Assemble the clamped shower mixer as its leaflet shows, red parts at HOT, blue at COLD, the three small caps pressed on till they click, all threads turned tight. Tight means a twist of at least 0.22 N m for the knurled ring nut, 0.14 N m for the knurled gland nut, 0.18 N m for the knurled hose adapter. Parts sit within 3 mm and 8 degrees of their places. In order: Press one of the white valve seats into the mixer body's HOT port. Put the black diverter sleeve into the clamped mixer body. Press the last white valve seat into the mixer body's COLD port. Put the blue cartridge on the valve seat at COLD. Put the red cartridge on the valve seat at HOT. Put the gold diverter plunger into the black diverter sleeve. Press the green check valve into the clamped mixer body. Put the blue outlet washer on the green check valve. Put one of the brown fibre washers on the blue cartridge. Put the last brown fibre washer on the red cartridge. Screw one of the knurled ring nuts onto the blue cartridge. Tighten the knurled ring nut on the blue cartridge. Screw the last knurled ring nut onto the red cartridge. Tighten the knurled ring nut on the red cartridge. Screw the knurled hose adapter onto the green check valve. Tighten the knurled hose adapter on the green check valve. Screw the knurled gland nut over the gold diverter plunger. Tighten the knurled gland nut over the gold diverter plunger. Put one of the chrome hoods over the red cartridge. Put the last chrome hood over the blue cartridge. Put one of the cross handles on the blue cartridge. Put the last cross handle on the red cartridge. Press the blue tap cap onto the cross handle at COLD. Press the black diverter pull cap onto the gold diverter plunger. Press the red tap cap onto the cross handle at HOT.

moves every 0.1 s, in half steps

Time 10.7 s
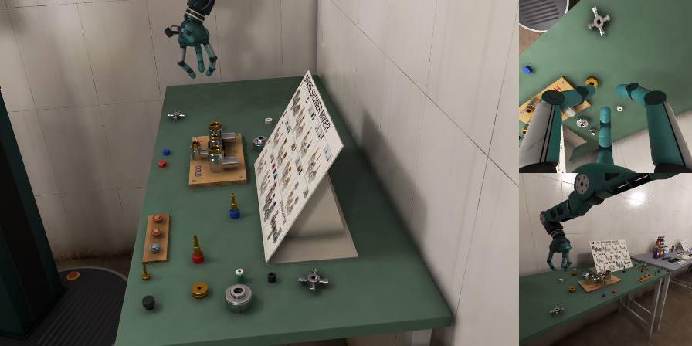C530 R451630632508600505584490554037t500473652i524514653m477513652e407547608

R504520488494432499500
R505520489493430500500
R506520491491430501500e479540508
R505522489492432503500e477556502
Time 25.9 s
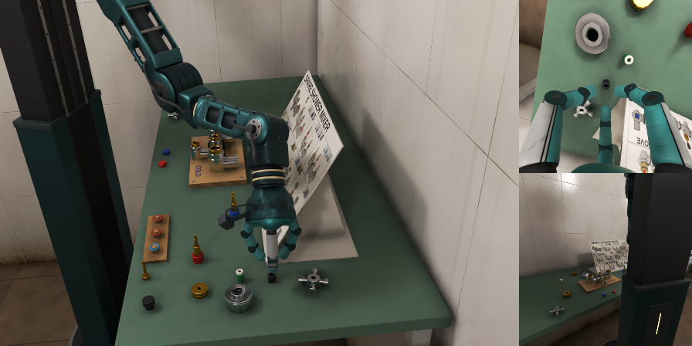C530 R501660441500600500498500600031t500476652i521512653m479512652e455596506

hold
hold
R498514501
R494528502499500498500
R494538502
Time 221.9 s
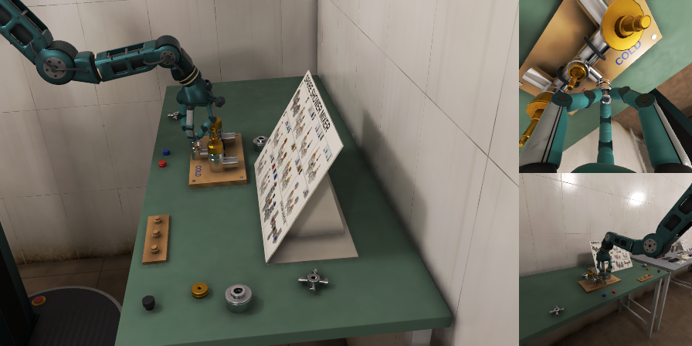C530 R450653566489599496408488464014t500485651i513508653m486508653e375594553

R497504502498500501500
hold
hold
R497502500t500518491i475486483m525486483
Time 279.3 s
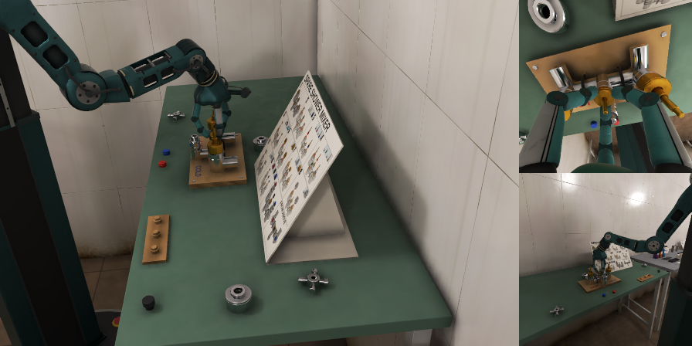C530 R464653567497600496438495421024t500478652i516509652m483510652e399599521

R500498500502496499500t500499500i501500500m499500500
R500498500500492500500t500499500
R498500501500484500500t500498500i501501500m499501500
R498500501500446500500t500498500i501501500m498501500
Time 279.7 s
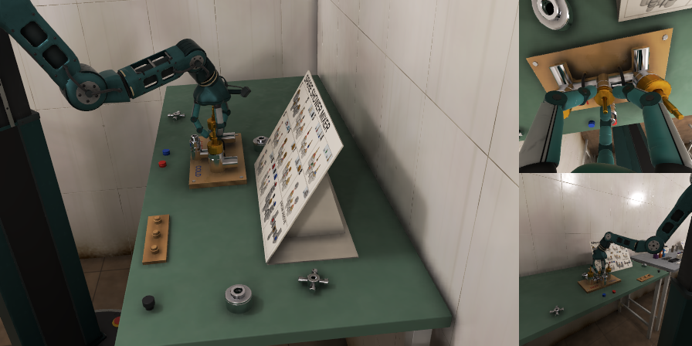C530 R464653567497600496444495417028t500476653i519511653m481511652e399599521

R500500500500406500500t500496500i505503500m496502500
R503500500500386500500t500496499i505503499m496502500
R503500500500382500500i505503499m497502500
R501498502500382500500t500500499i502501500
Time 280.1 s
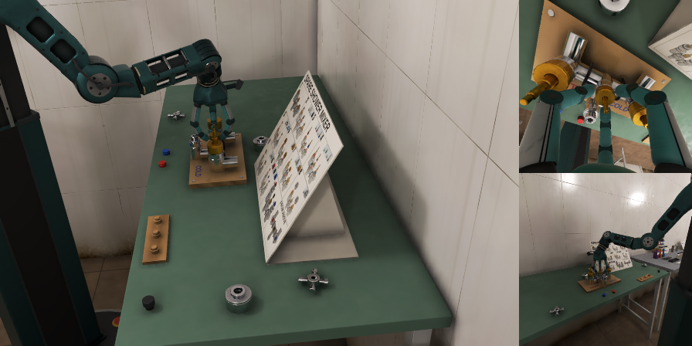C530 R464653567501600495518495402038t500471652i523514652m477513652e408594522

R500498500501382502500t500501500
R500498500501382502500
R502498499500384500500
R500500500500384500500
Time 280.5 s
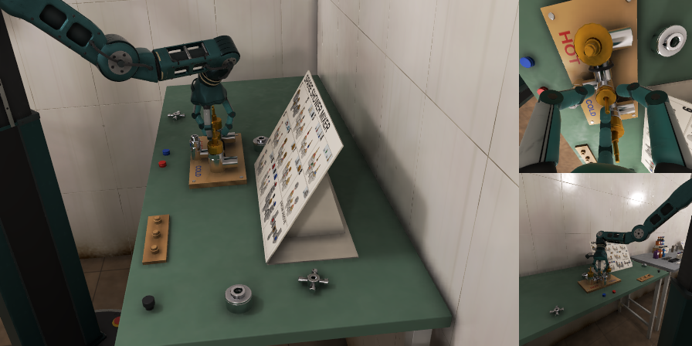C530 R464653567505600498587495451039t500472652i524514652m477514652e419584529

R500500500500382500500
R500498500500382500500
R498498501498382501500
R498498501497382500500
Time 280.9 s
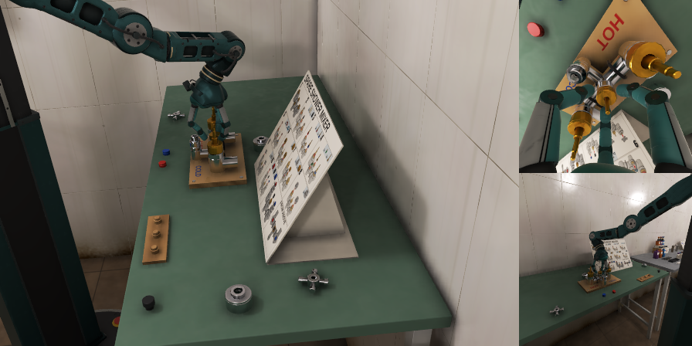C530 R464653567504600502593495536039t500472652i524514652m477514652e426571539

R500498500499382498500
R500500500500382500500
R501500502500384500500
R501500502500384497500
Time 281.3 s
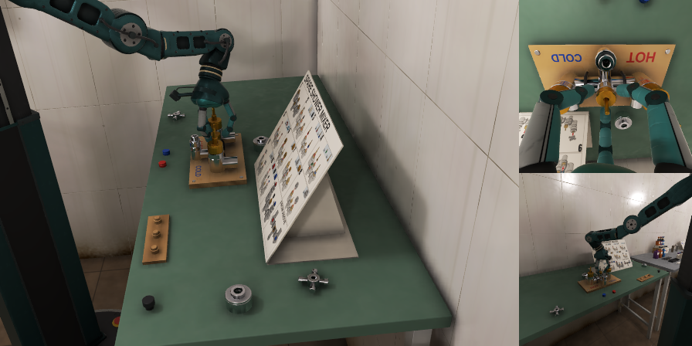C530 R464653567500600505533495594039t500472652i524514652m477514652e420576542

R500502500500382497500
R500502500500382497500
R500500500500382497500
R500500500500382497500
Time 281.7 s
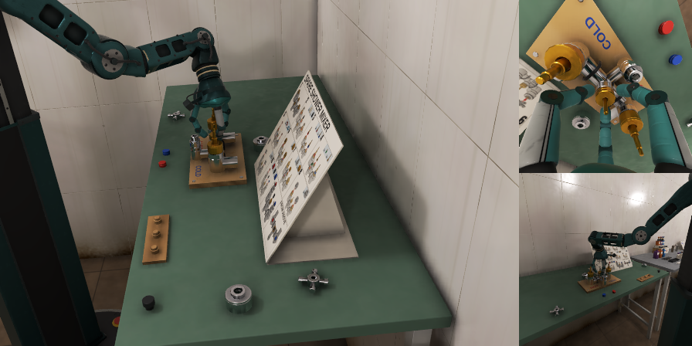C530 R464653567497600504448495585038t500472652i524514652m477514652e407589536

R499502498499382498500
R499502498500382500500
R498500501502382499500
R500500500502384499500
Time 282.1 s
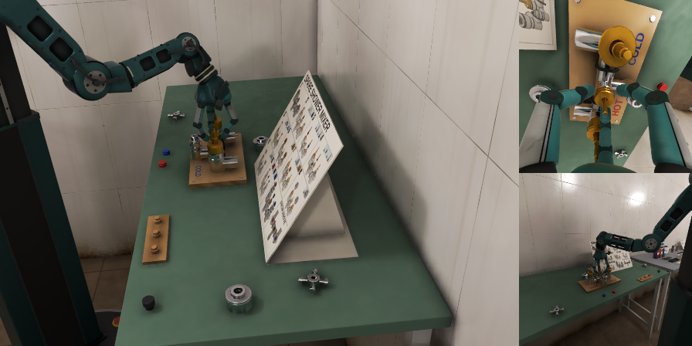C530 R464653567495600500401495514038t500472652i524514652m477514652e399597528

R500500500502392499500
R500500500502432499500
R502500499502474499500
hold
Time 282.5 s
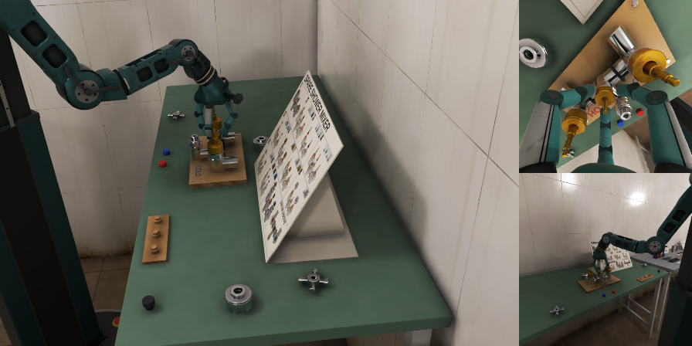C530 R464653567496600498407496462038t500472652i524514652m477514652e397599523

hold
Rt500501500i498499500m501499500
Rt500504500i496498500m504498500
hold
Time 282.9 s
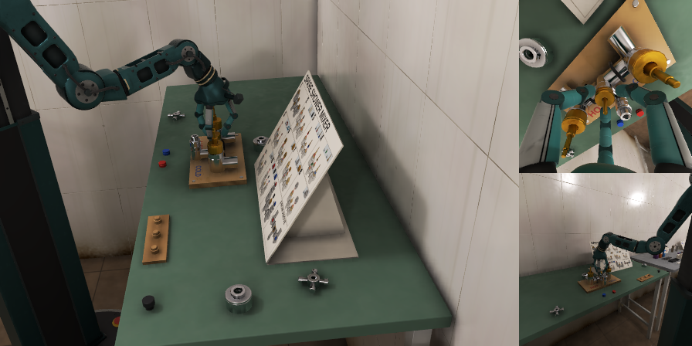C530 R464653567496600498407496463034t500475652i522513652m478513652e397599523

Rt500504500i496498500m504498500
Rt500504500i496498500m504498500
Ri496498500m504498500
Rt500499500i496498500m499500500
Rt500503499i495497498m505497498
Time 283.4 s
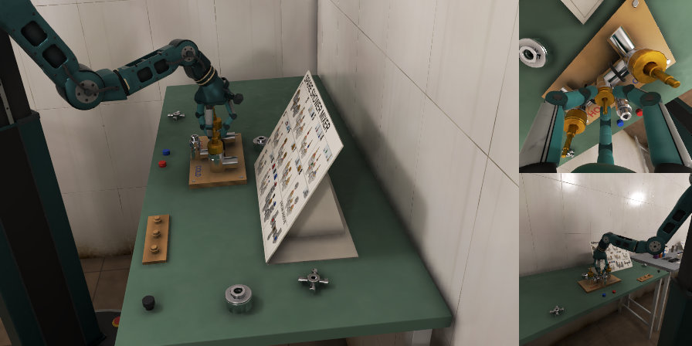C530 R464653567496600498407496463028t500477652i518511653m481511653e397599523

Rt500513494i484491491m516491491
Rt500518492i480488487m522487487
R498500501500506500500i481489488m521488488
R498498501501544502500t500515493
R498500501501588502500i482489489
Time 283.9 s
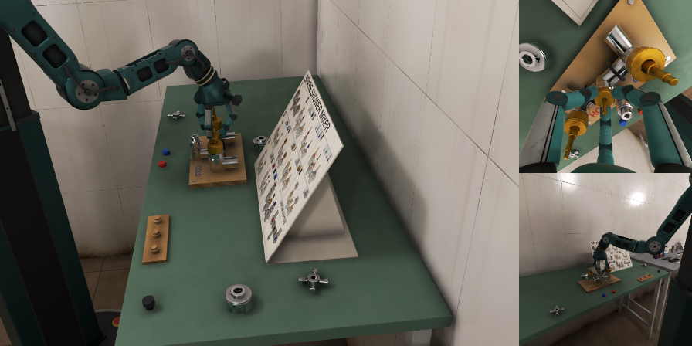C530 R464653567495600499403495475024t500478652i517510651m482510652e397599524

R498500501498610501500t500518491i479488487m522487486
R498498501498616501500t500520490i477486485m525485484
R500498500497618500500t500522489i474485483m528484482
R500498500497618500500
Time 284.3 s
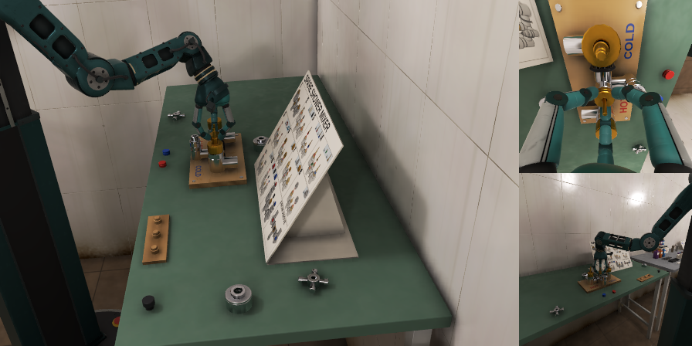C530 R464653567496600503417495555024t500479651i517510651m482510652e402594532

R500498500500616500500
R500498500500616500500
R502498499498618501500
R500498497500618503500
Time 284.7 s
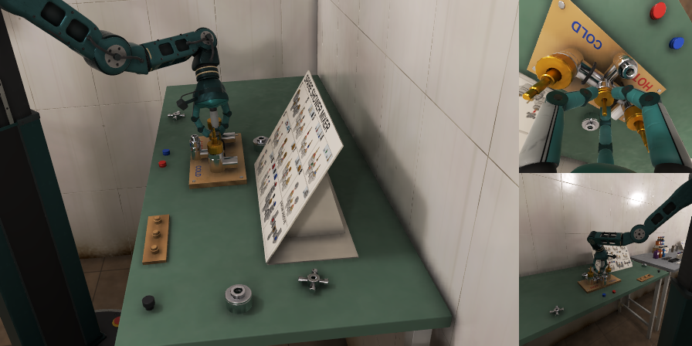C530 R464653567500600505488495599024t500479651i517510651m482510652e412584540

R500498497500618503500
R497500495500616503500m526484482
R496498498500594503500i472484482m525484483
R500498497500568503500m527483481
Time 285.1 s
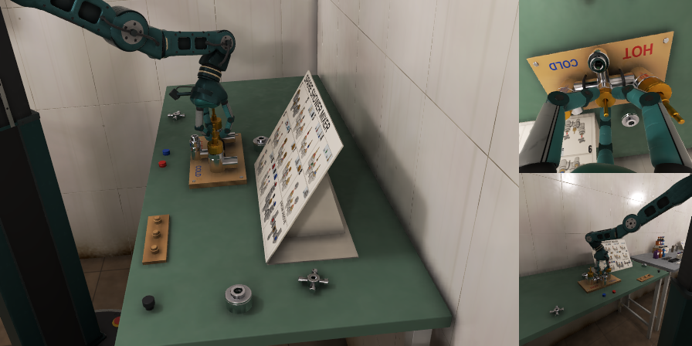C530 R464653567503600504556495583024t500481651i517510652m481511652e423572543

R502498496501546502500
R499500496501530502500
R497500495501520502500
R495500496500514500500
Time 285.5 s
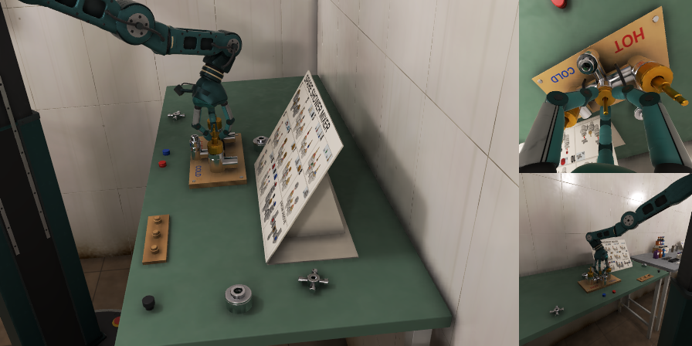C530 R464653567503600503578496562024t500480651i517510652m482510652e426569542

R496500498500510500500
hold
hold
R498500501502548499500
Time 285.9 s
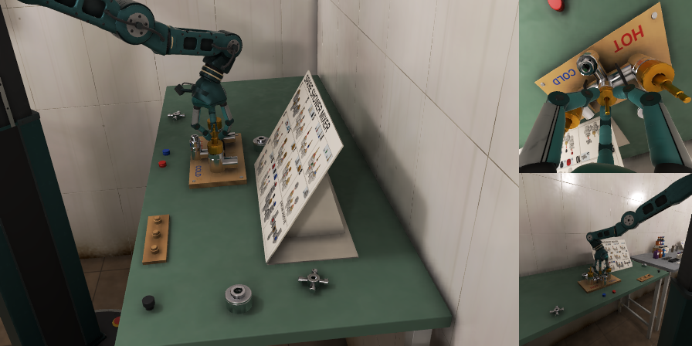C530 R464653567503600502581496559023t500481651i519511652m483510651e426569542

R498500501502594499500
R501500502502614499500t500518490i471484481m526485483
R502500499500616500500i470484480
R500500497501618502500i471485481m529484482
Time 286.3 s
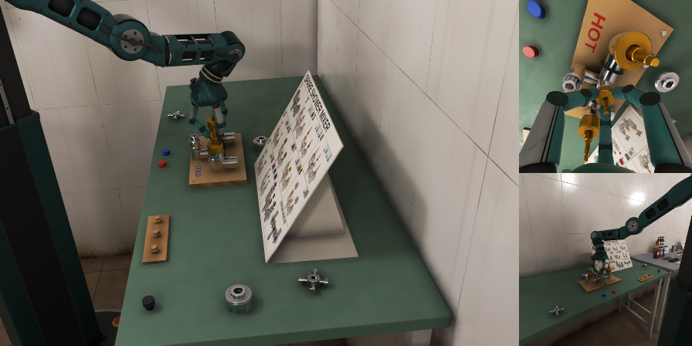C530 R464653567505600499599495488024t500480651i518510652m483510651e423578534

R499500498503612500500
R502500499502592499500
R498504497500566500500
R496512498501542502500t500514493i477487485m523487485
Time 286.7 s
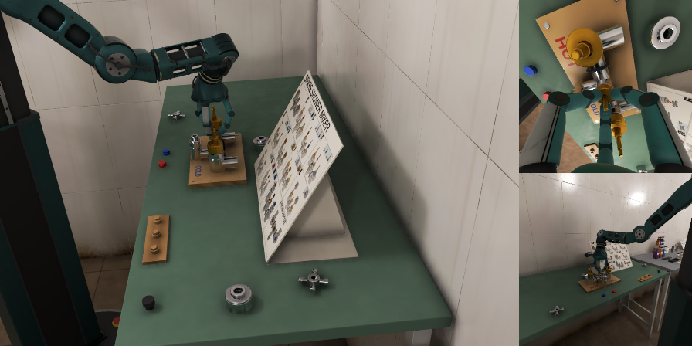C530 R464651567504600497571495430017t500484649i515509651m485509651e417587527

R497512500501528502500t500515492i476486484m524486484
R498514501500520500500
R498514501500514500500
hold
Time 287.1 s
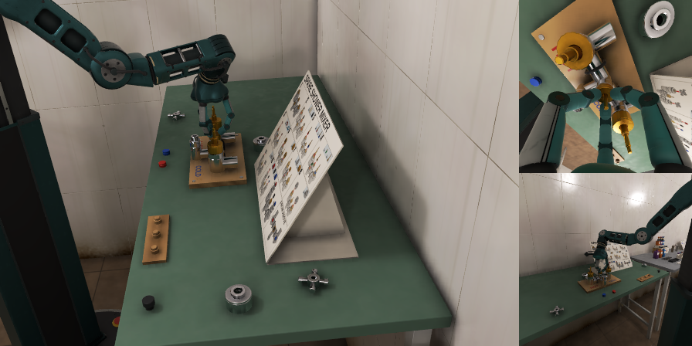C530 R464651567503600497560496420017t500483650i515509651m486508650e415589525

hold
hold
Rt500510495i483490489m516491490
R498514501500500500500t500498500i497498498m502499498
R498514501500498500500t500490503i508504502m491505502
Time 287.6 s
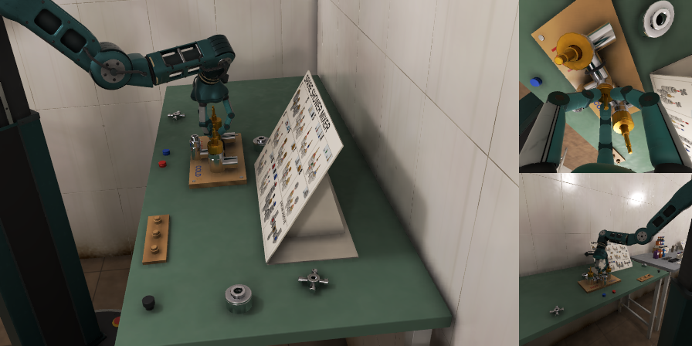C530 R464651567503600497561496421017t500483649i515509650m486508650e415589525

R498514501498494501500t500488503i510506502m489506502
R498512501498486501500t500486504i511507503m488507503
R501508502499448498500i509505502m494503501
R503500500500410497500t500499501i503502501m499501501
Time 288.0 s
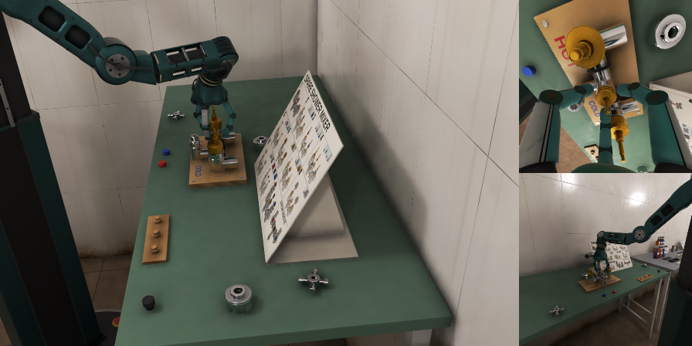C530 R464653567504600497580495440043t500470653i526515653m475514652e417587527

R500498500500392500500t500502500i499500500
R499498498500388500500
R500498500500388500500
R500500500500388500500
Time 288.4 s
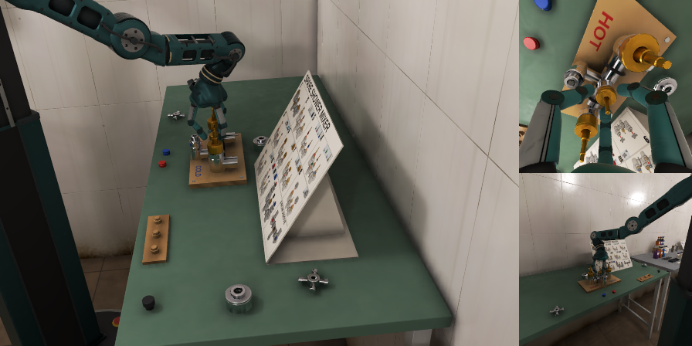C530 R464653567505600501600495508040t500472653i525514653m476514653e424575535

R498498501498388501500
R498498501498388501500
R501498502500386500500
R500500500500386500500
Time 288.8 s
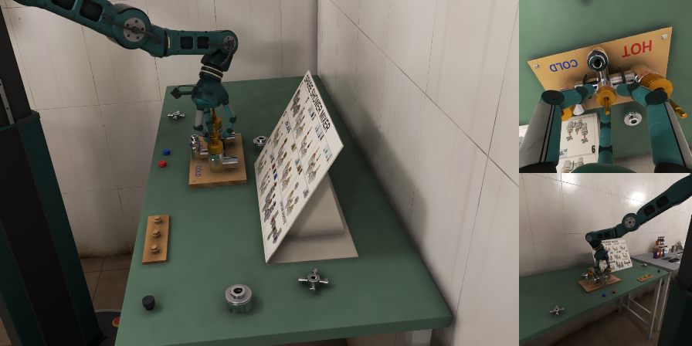C530 R464653567502600504551495586040t500472653i525514653m476514653e423572542

R498500501499388498500
R498502501500388497500
R500502500500388497500
R500500500499388498500
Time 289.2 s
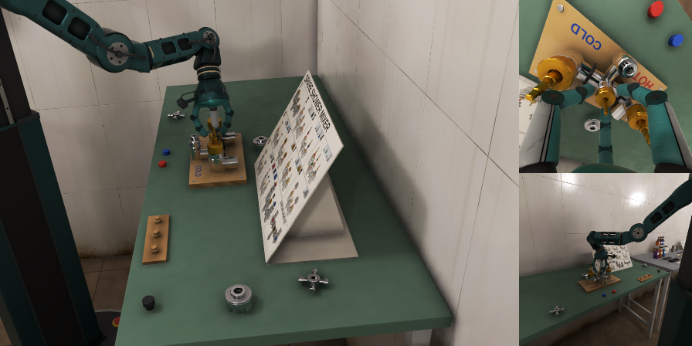C530 R464653567498600505471495595040t500472653i525514653m476514653e412584539

R500500500500388500500
R499502498502388499500
R499502498502388499500
R499500498500396497500
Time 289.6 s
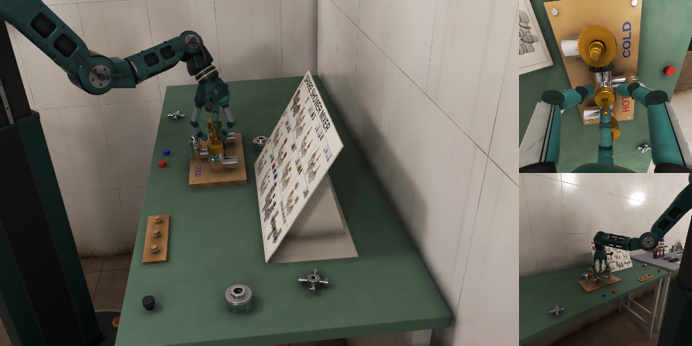C530 R464653567495600502410495543040t500472653i525514653m476514653e402594531

R500500500500434497500
R500500500
R500500500500496500500
hold
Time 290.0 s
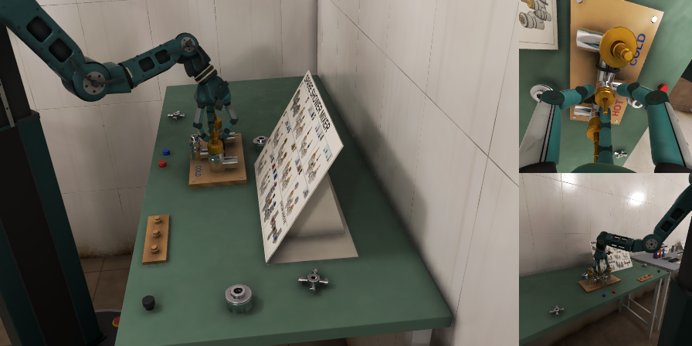C530 R464653567496600501403496524040t500472653i525514653m476514653e399597528

hold
R500486500
R499470498
R500454500
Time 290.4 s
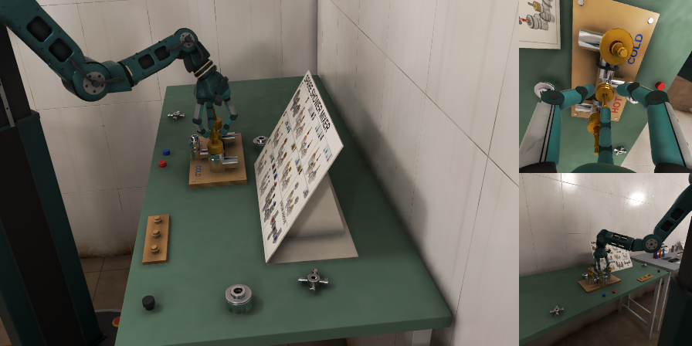C530 R464648567496600501403496524040t500472653i525514653m476514653e399597528

R500446500
R500450500
R500462500
R500480500
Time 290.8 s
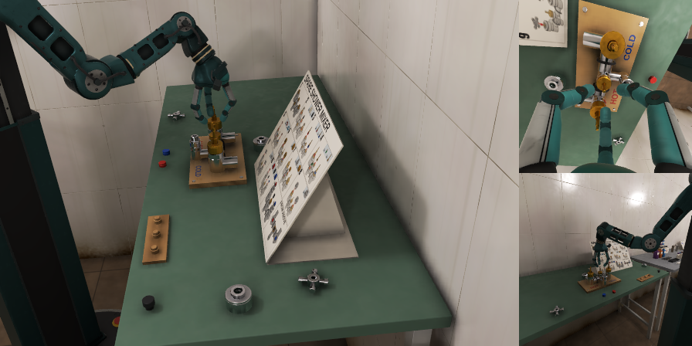C530 R464639567496600501403496524040t500472653i525514653m476514653e400596529

R500494500
hold
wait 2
R508490494500498500500t500498500i501501500m498501500
R518478484500496500500t500492500i506504500m493504500
